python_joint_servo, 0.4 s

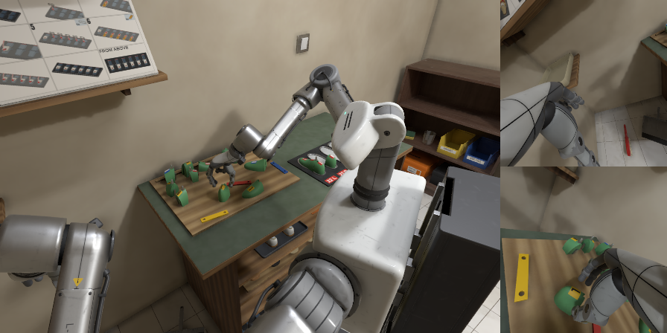R joints 101 72 -113 132 45 -45 85, 592 -181 80, 0 0 -100, 95 32 0, 46, tips 14 20 134, 26 81 135, 7 82 135, -11 43 71. L joints 28 79 9 129 78 -97 44, 520 430 250, 0 0 -100, -100 0 0, 104, tips 9 10 133, 25 -112 135, 7 -113 135, -11 -113 131. Torso joints 587. Base. Camera -2 511 761, 46 -69 -56, -84 -54 -3
right.servo_j([1.755, 1.254, -1.975, 2.295, 0.781, -0.790, 1.478])
right.gripper.move(0.046)
right.move_thumb(0.014, 0.020, 0.134)
right.move_index(0.026, 0.081, 0.135)
right.move_middle(0.007, 0.082, 0.135)
right.move_ring(-0.011, 0.043, 0.071)
left.servo_j([0.484, 1.385, 0.154, 2.257, 1.365, -1.699, 0.773])
left.gripper.move(0.104)
left.move_thumb(0.009, 0.010, 0.133)
left.move_index(0.025, -0.112, 0.135)
left.move_middle(0.007, -0.113, 0.135)
left.move_ring(-0.011, -0.113, 0.131)
torso.move(0.587)
base.move(0.000, 0.000, 0.000)

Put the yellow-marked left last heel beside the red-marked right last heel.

right.servo_j([1.651, 1.228, -1.962, 2.275, 0.662, -0.794, 1.530])
right.move_thumb(0.014, 0.019, 0.134)
right.move_ring(-0.011, 0.043, 0.070)
